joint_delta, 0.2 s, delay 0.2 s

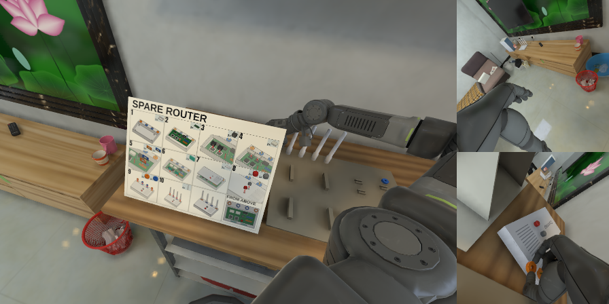R joints 79 102 -87 105 105 -40 -40, 385 -515 62, 8 -15 -99, 86 52 0, 8, tips 18 30 107, 18 62 108, 6 45 63, -10 43 56, -22 42 51. L joints 85 103 -32 127 99 -95 37, 296 417 327, 0 0 -100, -98 -17 0, 96, tips 15 12 123, 21 -106 124, 4 -106 125, -13 -107 122, -28 -104 102. Torso joints 220. Base. Head -39 40. Camera 111 -54 529, 52 -48 -71, -63 -77 7

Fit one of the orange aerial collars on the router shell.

R501292561343289460797492t500505498i501494497m500500500r500500500l501500501 L501501500500501500500500 B500500500
